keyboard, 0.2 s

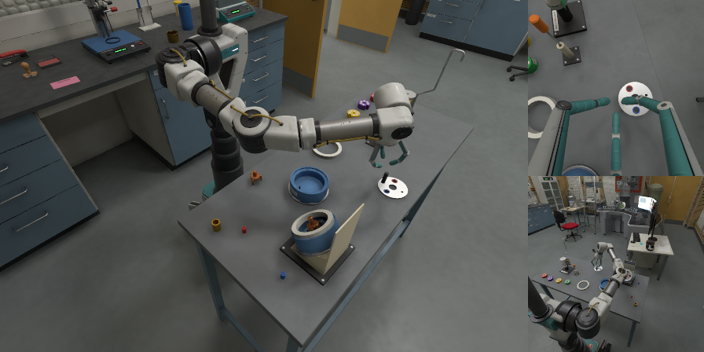R 410 665 728, 29 92 25, 8 23 -97, 27, tips 0 -20 199, 17 10 200, -17 10 200. Base. Camera 767, 0 71 70, 100 0 0

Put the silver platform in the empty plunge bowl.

> d1 f8 s5
